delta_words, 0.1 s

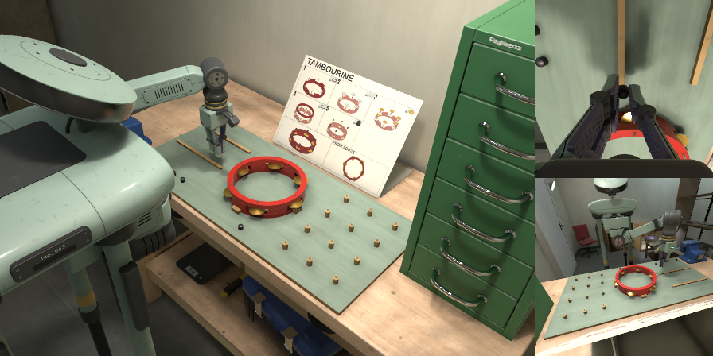R -134 846 1224, 0 100 1, 70 -1 72, 12. Base. Camera 929, 1 62 79, 100 -1 0

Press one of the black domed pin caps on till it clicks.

R right 25 up 16 near 15 tipaway 0 close 12 B500500500
